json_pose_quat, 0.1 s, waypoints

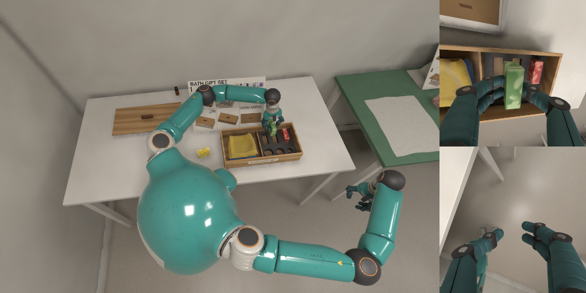R 530 -412 174, 1 1 -100, 0 -100 -1, 30, tips 0 -24 145, 12 23 147, -12 23 147. L 581 88 146, 16 -11 -98, 82 -54 20, 22, tips 0 19 145, 12 -20 146, -12 -20 146. Base. Camera -65 -248 1101, 32 39 -86, 75 -66 -2
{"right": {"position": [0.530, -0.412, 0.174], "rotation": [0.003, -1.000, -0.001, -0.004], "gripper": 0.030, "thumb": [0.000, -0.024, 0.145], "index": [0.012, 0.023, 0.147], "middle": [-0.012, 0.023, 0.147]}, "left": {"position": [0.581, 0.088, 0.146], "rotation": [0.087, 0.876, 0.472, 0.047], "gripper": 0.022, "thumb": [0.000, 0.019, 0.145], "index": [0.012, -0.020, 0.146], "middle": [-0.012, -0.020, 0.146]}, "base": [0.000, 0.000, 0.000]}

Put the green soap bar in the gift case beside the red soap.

{"right": {"position": [0.529, -0.412, 0.174], "rotation": [0.001, -1.000, -0.001, -0.001], "index": [0.012, 0.023, 0.146]}, "left": {"position": [0.607, 0.068, 0.095], "rotation": [0.089, 0.878, 0.468, 0.051], "gripper": 0.007, "thumb": [0.000, 0.005, 0.140], "index": [0.012, -0.006, 0.142], "middle": [-0.012, -0.008, 0.142]}, "base": [0.000, 0.000, -0.001]}
